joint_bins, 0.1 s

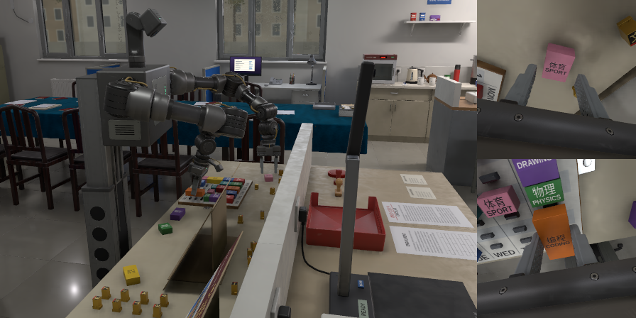R joints 77 -9 -110 111 -70 -7 36, 253 36 54, -23 3 -97, -13 -99 0, 37. L joints 87 44 -119 82 -49 11 47, 555 351 46, 3 -22 -97, 99 12 0, 54. Torso joints 790. Base. Camera 572 -1646 678, -8 96 -28, 100 8 0

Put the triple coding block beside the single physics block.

127 128 126 126 130 127 126 64 125 127 128 126 130 128 127 126 128 128 128 128
